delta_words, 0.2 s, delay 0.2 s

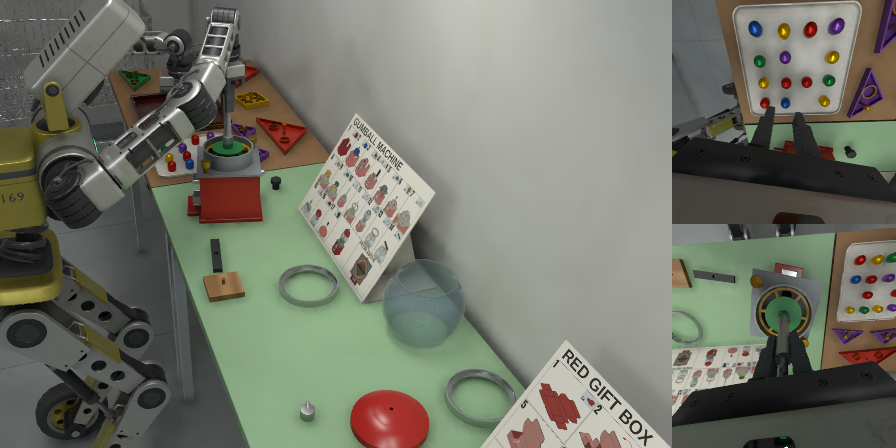R -229 731 1648, -1 100 0, -53 -1 85, 17. L -386 867 1874, 0 100 0, 99 0 13, 26. Base. Camera 1024, 3 54 84, 100 -5 0

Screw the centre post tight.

R away 1 cw 39 tipleft 1 close 17 B500500500
